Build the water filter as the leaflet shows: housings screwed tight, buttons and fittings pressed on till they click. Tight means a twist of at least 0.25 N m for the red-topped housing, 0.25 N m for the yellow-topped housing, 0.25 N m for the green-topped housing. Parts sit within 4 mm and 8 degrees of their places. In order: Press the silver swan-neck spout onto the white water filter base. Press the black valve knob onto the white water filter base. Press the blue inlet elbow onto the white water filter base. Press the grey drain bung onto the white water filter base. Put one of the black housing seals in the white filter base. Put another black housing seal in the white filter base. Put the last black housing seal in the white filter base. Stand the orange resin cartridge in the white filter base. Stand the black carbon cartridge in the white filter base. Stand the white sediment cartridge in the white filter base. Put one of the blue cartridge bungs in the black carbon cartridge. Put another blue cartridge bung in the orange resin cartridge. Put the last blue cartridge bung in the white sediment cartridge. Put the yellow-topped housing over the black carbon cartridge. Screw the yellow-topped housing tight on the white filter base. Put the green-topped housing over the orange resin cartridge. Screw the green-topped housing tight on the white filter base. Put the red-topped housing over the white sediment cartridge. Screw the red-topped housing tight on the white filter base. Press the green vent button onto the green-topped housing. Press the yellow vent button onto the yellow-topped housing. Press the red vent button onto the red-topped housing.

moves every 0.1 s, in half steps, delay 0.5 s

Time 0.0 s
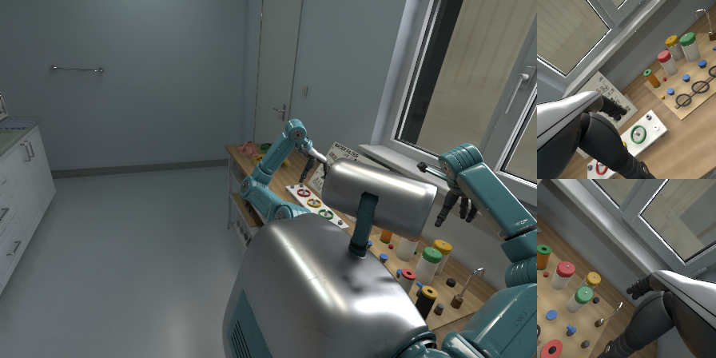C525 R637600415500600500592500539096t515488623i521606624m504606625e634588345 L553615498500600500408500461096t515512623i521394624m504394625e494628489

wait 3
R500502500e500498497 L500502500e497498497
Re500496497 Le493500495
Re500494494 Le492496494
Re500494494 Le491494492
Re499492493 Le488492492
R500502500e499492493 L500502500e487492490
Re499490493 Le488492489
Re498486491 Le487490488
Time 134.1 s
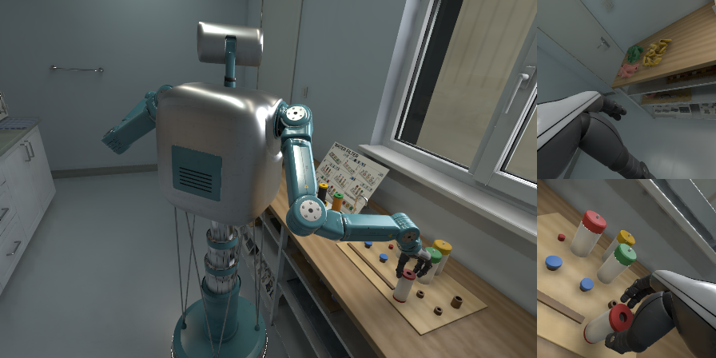C525 R624657418500600501597500523053t515512625i524580626m506581625e530600406 L386615601500600500462500408096t515512623i521394624m504394625e353598519

hold
Rt500505500i500497500m500497500
Rt500507500i500495500m500495500
Ri500495500m500495500
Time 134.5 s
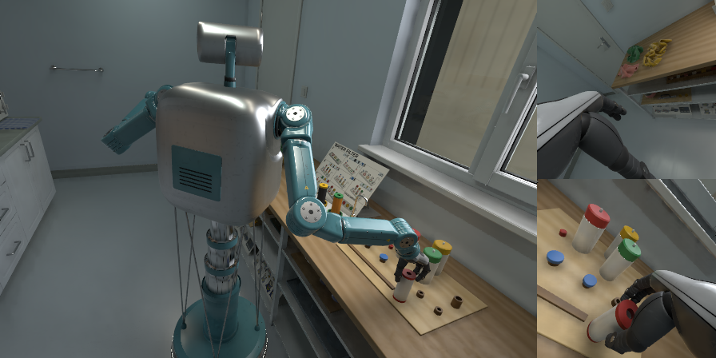C525 R624660418500600500597500523053t515512625i524580626m506581625e531601406 L385615601500600500462500408096t515512623i521394624m504394625e353598519

Rt500505500i500494500m500495500
Rt500505500i500494500m500495500
Ri500494500m500495500
Rt500500499i500494500m500495500
Rt500504499i499498499m500499499
Rt501511498i499496499m500497499
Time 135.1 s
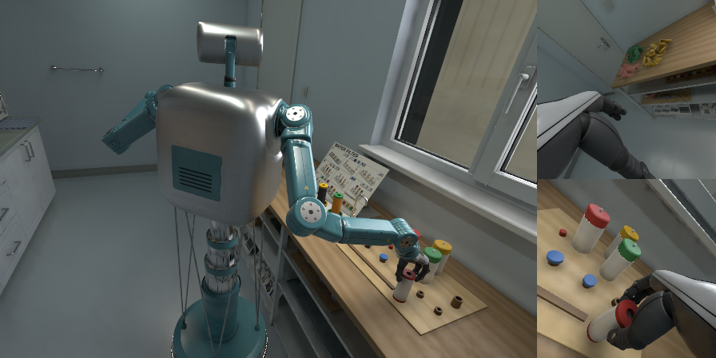C525 R624660418500600500597500523041t515519625i524575626m506575625e531601406 L385615601500600500462500408096t515512623i521394624m504394625e353598519

Rt501518496i499494498m500496498
Rt501518496i499492498m500494498
Ri499491498m500493498
R500496500
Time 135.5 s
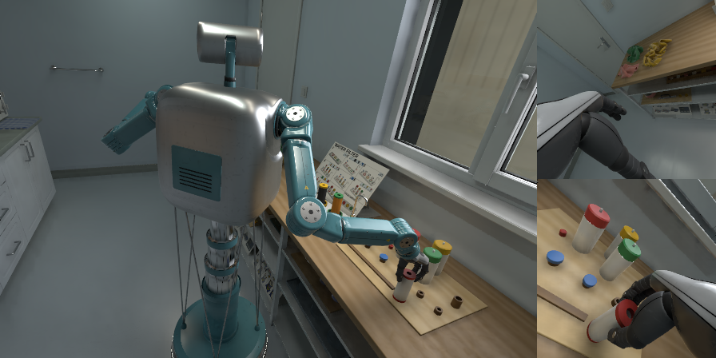C525 R624660418500600500597500523037t515519625i524570626m506571626e531601406 L385615601500600500462500408096t515512623i521394624m504394625e353598519

R498482504
R496468514500498500500
R490458540500494500500
R486454567500492500500
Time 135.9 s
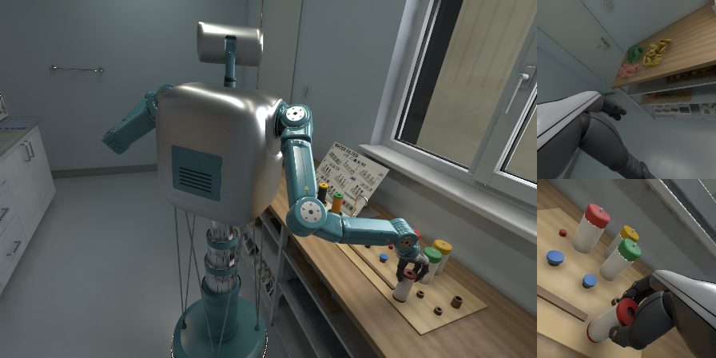C525 R624660418500600500597500523034t515522624i524571625m506572625e531601406 L385615601500600500462500408096t515512623i521394624m504394625e353598519

R482456587500490500500
R481460598500490500500
R479462602500488500500
R479462602500488500500
